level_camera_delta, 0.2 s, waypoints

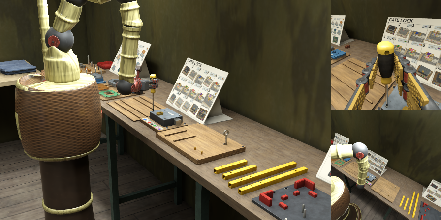R -74 587 2107, 40 19 89, 91 0 -41, 32. Base. Camera 801, 0 33 94, 100 1 0

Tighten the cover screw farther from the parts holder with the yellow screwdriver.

R502492499500501499478 B500500500
